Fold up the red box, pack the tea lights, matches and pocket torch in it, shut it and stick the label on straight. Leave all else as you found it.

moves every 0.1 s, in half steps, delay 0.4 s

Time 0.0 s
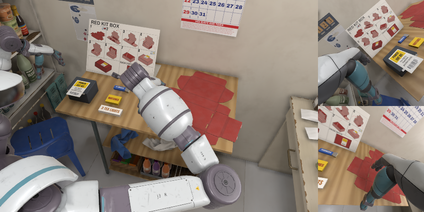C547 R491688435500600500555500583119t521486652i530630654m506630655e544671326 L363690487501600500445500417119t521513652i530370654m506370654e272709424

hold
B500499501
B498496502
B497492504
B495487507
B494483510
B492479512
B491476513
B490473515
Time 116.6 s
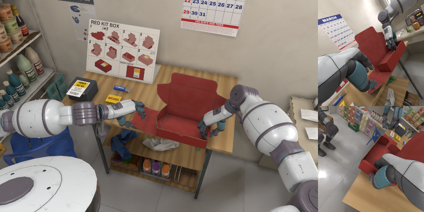C547 R565717411519598496404520521006t530574640i530601655m506599656e600653303 L472705418537589525424545452041t522473653i530412655m506412655e316679376

L486574531
L521570516499502502500
L545578510t497505501
R504536505 L562558510t497511503
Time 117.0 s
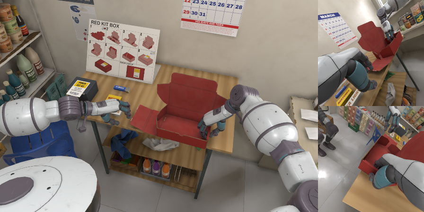C547 R565717411519598496404520521006t530574640i530601655m506599656e600653304 L455716429539590520419544461041t522473653i530412655m506412655e306674368

R503538506 L569530507499500502500t498520506
L564496500498500504500t499527508
L561472492497500505500t500528507i501492502e539496534
R505536503 L567458485497502505500t502523503i501484503
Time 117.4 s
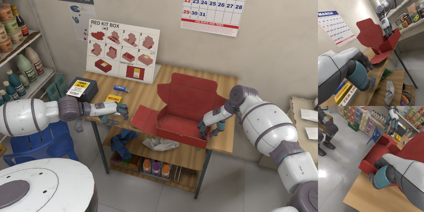C547 R565717410520598496405521522006t529574640i530601655m505599656e600653304 L459722431539590520418544462021t521453647i530412655m506412655e310677371

L573450482497502505500t502507500i502481504
L575458483496500507500t501493499i502480504
L573458486497500510500t501489499i502489502
L575462486498500508500t500491499
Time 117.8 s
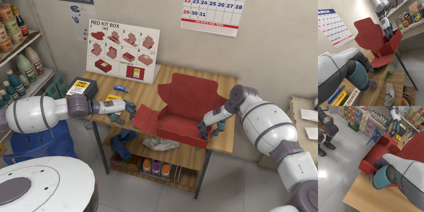C547 R566717411520598496404520522005t530571642i530598654m506596655e600653303 L468714430538591518418542462044t520482655i529423652m506412655e317675378

L575470486496502507500t500495499i500497500e571484542
L559484491497516505500i500499499e549474531
L540494501498532504500i500503499
R502532501 L532502508499538506500i499506499
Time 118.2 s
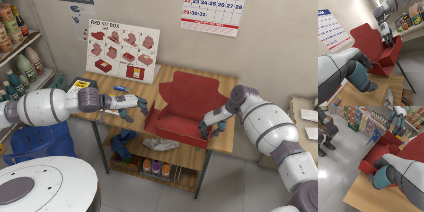C547 R566717411519598496404520522005t530571642i530598654m506596655e600653303 L481706426533593516415537461046t521476654i531406656m506412655e330674387

L535504512497538510500i499506500
L540506510497536514500i499505500
L539508512497536519500
L538512509497536519500
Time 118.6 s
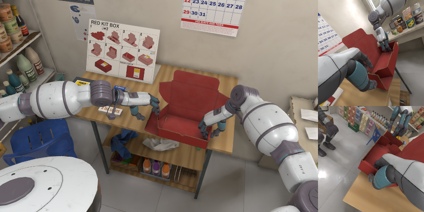C547 R566717411519598496404520522005t530571642i530598654m506596655e600653303 L491702424532594511409533474044t521473653i531406655m506412654e339668392

L537514511499534520500t500498500
L537522511500534521500
L537530511502532522500t500497500e585488520
L532546508503524520500t500497499
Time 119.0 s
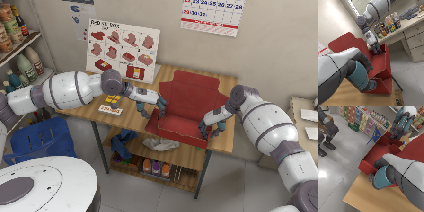C547 R566717411520598496404520522005t530571642i530598654m506596655e600653304 L498703425522597502403522499041t521474653i530412655m506412655e354667398

L522558505502514517500
L506568506502506510500
L493568510
L491546509
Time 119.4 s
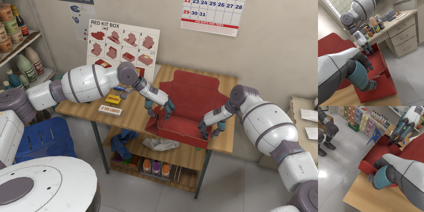C547 R566717411520598496404520522005t530571642i530598654m506596655e600653304 L505707426509600499403509522040t521473654i530412655m506412655e371666402

L497522505500500500500
hold
Lt500503501
Lt500505501i500507500m500509500
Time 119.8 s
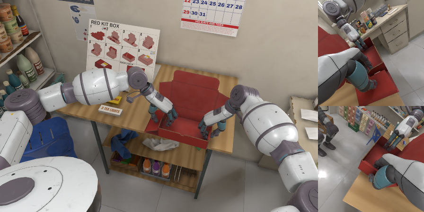C547 R566717411520598496404520522005t530571642i530598654m506596655e600653303 L505719427503600500404503526037t522469652i530412655m506412655e373670401

Li501515497m500516495
Lt501497501i501518495m501518493
Lt501486501i501518494m501517492
Li501518494m501517492
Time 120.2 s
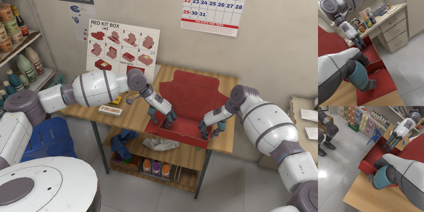C547 R566717411520598496404520522005t530571642i530598654m506596655e600653304 L505719426502600501404502527037t521469652i530412655m506412655e373670401

Li500518493m500517491
Li499518493m500515492
hold
hold
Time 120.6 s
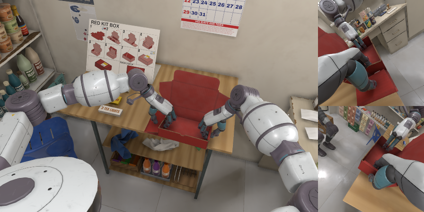C547 R566717411520598496404520522006t530571642i530598654m506597655e600653304 L506718426502600501404501527027t521471655i532424653m507423652e374670402

hold
hold
L487518511494498486500e466526491
L482516513490498472500e447546485
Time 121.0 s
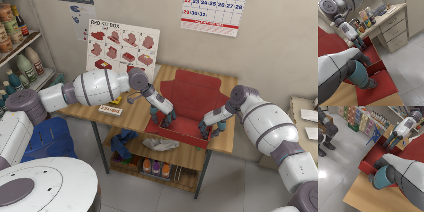C547 R566717411519598496404520522006t530571642i530598654m506597655e600653304 L506717426501600501404501527024t520472656i534428652m507427650e374669402

L479514514489498465500
L479518514487500464500
L481522515487500464500
L481524515487498464500
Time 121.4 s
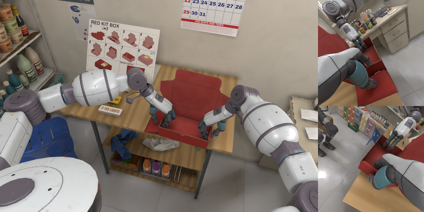C547 R565717411519598496404519522006t530571642i530598654m505597655e600653304 L505716426511599498404511526023t520471656i534428652m507428649e370671401

L486526513490498472500
L492528511
hold
R506536501
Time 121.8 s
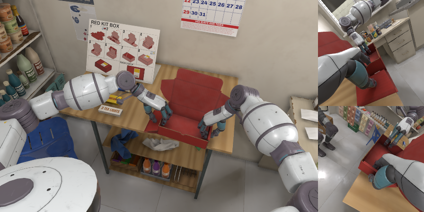C547 R565717411519598496404519522007t530571642i530599654m505597655e600653304 L503714427528596492408529525026t520470656i535423654m507425651e362681398

hold
Lt504474495i495509500m500512498
Lt507464489i494517494m500516491
hold
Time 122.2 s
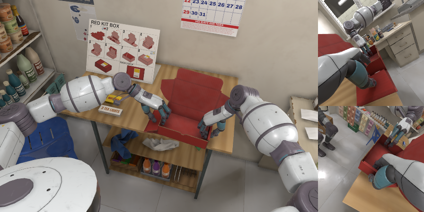C547 R565717411519598496404519522007t530571642i530599654m505597655e600653304 L502714427530595492408532525026t520469655i536421654m507424651e361683397

Lt506470489
Lt505479491
Lt503486493
Lt504482490i498515495
hold
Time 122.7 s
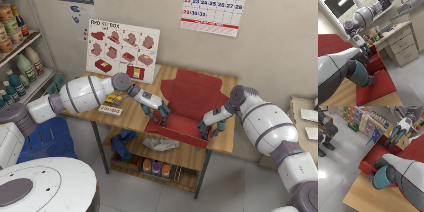C547 R565717411519598496404519522006t530571642i530599654m505597655e600653304 L503715427532594491409533525000t523444649i531421654m506427650e361685396

hold
hold
hold
hold
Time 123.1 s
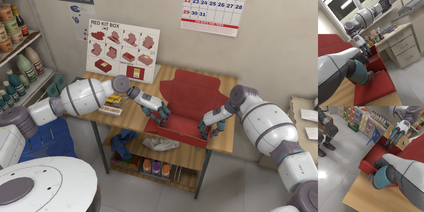C547 R565717411519598496404520522006t530572642i530599654m506597655e600653304 L503717427535593490410536525000t525439647i530423654m506429649e360687396

L500506509501498514500
L502506508506498528500e520446517
L505504507507498533500
L503504506509496534500
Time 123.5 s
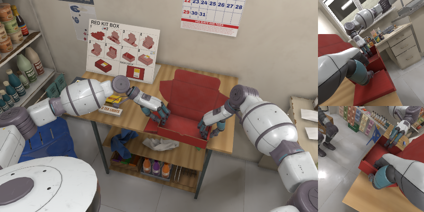C547 R565717411519598496404520522006t530572642i530599654m506597655e600653304 L503717427535593490410536525000t525438646i529423654m506429649e360687396

L503506506509496534500e540438519
L506506506509498534500
L506508506508498536500
L504508505508498536500
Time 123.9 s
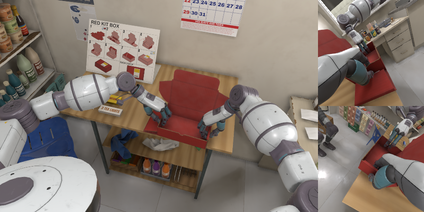C547 R565717411519598496404520522005t530572642i530599654m506597655e600653304 L503717427516599495405517526000t525439647i529423654m506430648e366677399

L504510505509498534500e553446510
L503512506510498532500t504479488
L502512505506498523500t505476486
Lt505475484m500505497
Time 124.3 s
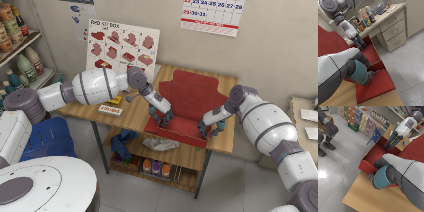C547 R565717411519598496404520522005t530572642i530599654m506597655e600653304 L503717427490599502404490526000t525439647i529422654m506434646e376666402

L496514507t505474483
Lt506473483
Lt506473482
L498516508
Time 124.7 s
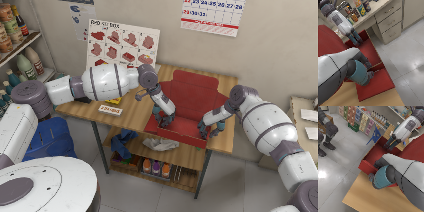C547 R565717411519598496404520522005t530572642i530599654m506597655e600653304 L503717427479598505406478526000t525439647i529421654m506435645e384659403

L498518508502498505500
L498520508
L498522508502498505500
L498520508502498505500
L495520509
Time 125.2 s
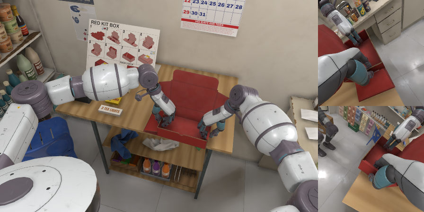C547 R565717411520598496404520522005t530572642i530599654m506597655e600653304 L503717427479598505406478526000t524439646i529421654m506435645e384659403

hold
hold
L498522508
L498524508
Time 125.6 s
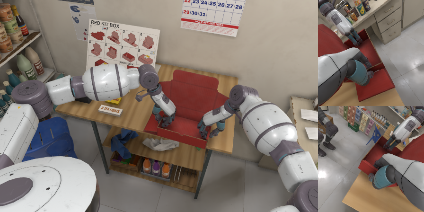C547 R565717411520598496404520522005t530572642i530599654m506597655e600653304 L503718427478597506406477525000t524439646i529420654m506435645e384659403

L495526509
L495526509
hold
hold
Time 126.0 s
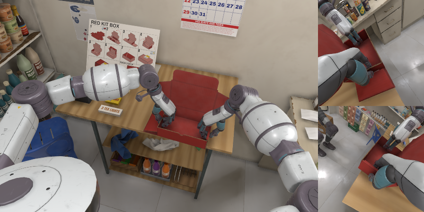C547 R565717411520598496404520522005t530572642i530599654m506597655e600653304 L503718427478597506406477525000t524439646i529420654m506436645e384659403

L495528509
L495530509
L495532509
L495534509
hold
Lt507473482
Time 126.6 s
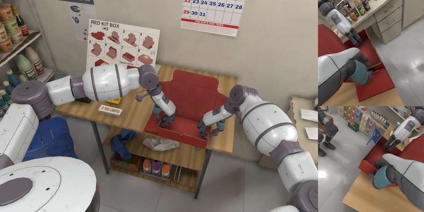C547 R565717411520598496404520522005t530572642i530599654m505597655e600653304 L503718427478597506406478525000t524438646i529420654m506436644e384659403

hold
Lt507472481
L495530509t505478486i500514496m500503499
L495522509500498504500t502492496i500505499m500501500
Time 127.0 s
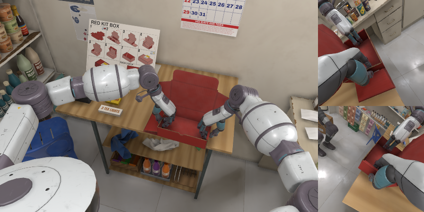C547 R565717411520598496405520522005t530572642i530599654m505597655e600653304 L504718427479598506406478525000t524438646i529420654m506436644e384660403

L495512509499498502500t500501500i500501500m500499500
L494510511498500499500i500501500
L494510511499500497500t500501500i500500499m500499500
L497510510497500496500t500501500i500500499m500498501
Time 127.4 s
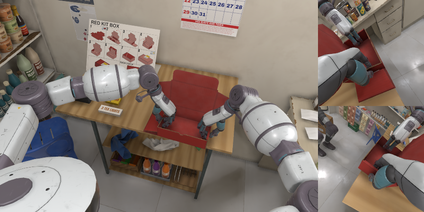C547 R565717411520598496404520522005t530572642i530599654m505597655e600653304 L503718427479598506406478525000t524438646i529418654m506436644e384660403

L497510510497500496500t500504500i500498499m500497501
L497510510498500495500t499514503i500495500m499487505
L498510508497500494500t498525506i501490500m499476509e485506499
L500510509497502494500t498527506i501486500m500473510
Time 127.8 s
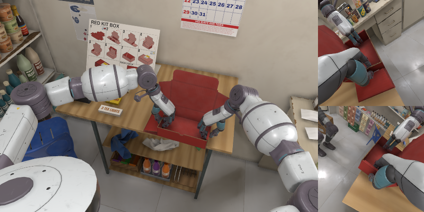C547 R565717411519598496404520522005t530572641i530599654m506597655e600653304 L503718427482598505405482527000t524439646i529416654m506435643e382661403

L500512509497502494500t499525504i501485500m501466508
L500510509497500494500t499523502i501485500m501466504
L501508507497500494500t499523501i500490500m501470500
L502504505497502494500t500522499i500494500m500487499
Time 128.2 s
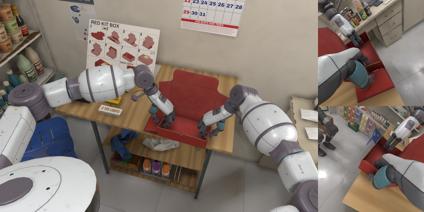C547 R565717411520598496404520522005t530572642i530599654m506597655e600653304 L503718427488599504405487528039t522466652i530402654m506410652e379663403

L503504504497502494500t500520498i500495500m499502499
L503506504498502492500t500516498i500493500m499505500
L500506504498502492500t500505501i500491501m500500501
L500506504497502494500t500498502
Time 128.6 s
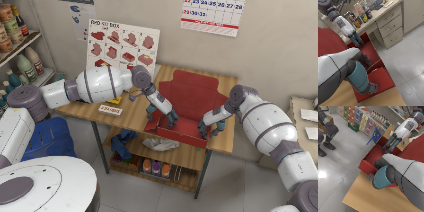C547 R565717411519598496404520522005t530572642i530599654m506597655e600653304 L502719428492600502405492529087t521491653i530390654m507378654e377665402

L500502504498502495500i500498500m500499500
L499490506t500497501i500502500m500501500
L494472508499500497500t500497500i500503499m500502500
L494448508497498494500m500503500e484478501
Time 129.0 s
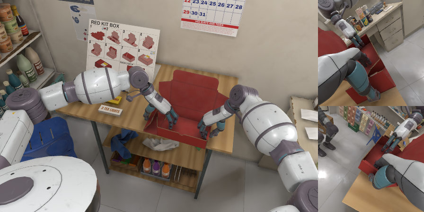C547 R565717411519598496404520522005t530572642i530599654m506597655e600653304 L502719428498600500405498531102t521503653i530380655m506381655e375668402

L493428505496496491500i500502500e478474499
L492416507496494486500e474478498
L487418507493492483500e464486495
L477436510493488478500e447498490
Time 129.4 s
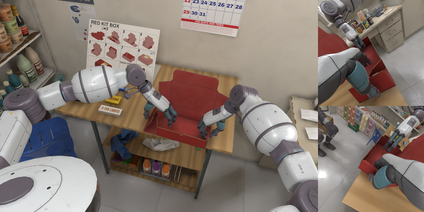C547 R565717411519598496404520522005t530572642i530599654m506597655e600653304 L501710429502600499405502530096t521499653i530383654m506383654e372667402

L467460512493484476500e431516484
L462474512493484474500e421524478
L465482511495484475500
L479490509495490484500
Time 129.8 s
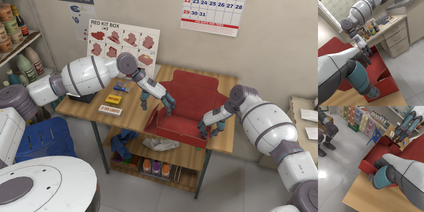C547 R565717411519598496404520522005t530572641i530599654m506597655e600653304 L497694429515599496404516523095t521499653i530384655m506384654e364663401

L494500506
hold
hold
hold
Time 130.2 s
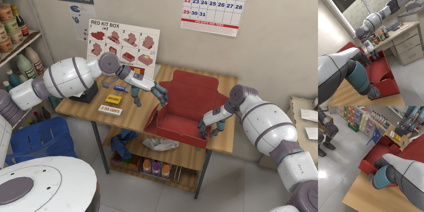C547 R565717411520598496404520522005t530572642i530599654m506597655e600653304 L491689430530595495406530514095t521499653i530384655m506384654e350667397

hold
L494514499503506515500
L486524493507512529500
L483528489510514537500
L483530489510514537500
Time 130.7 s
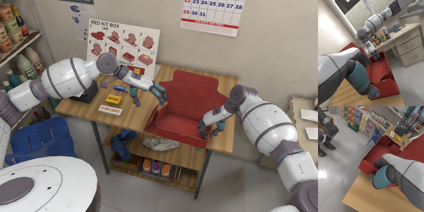C547 R565717411519598496404520522005t530572642i530599654m506597655e600653304 L492689430530595495406530514095t521499653i530384655m506384654e350668397

L483528489507514538500e533456511
L486530488508514536500e537458511
L493536492506512531500e534474509
L495548497504506522500e524492506
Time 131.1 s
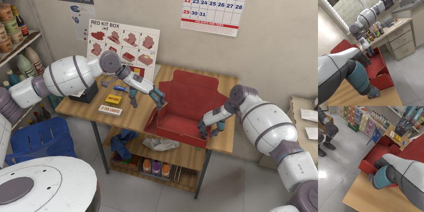C547 R565717411519598496404520522005t530572642i530599654m506597655e600653304 L487694428510599499403510523095t521499653i530384655m506384654e355661398

L494550503503502515500
L491544509503500511500
L485538515503500511500
L479530523504500514500
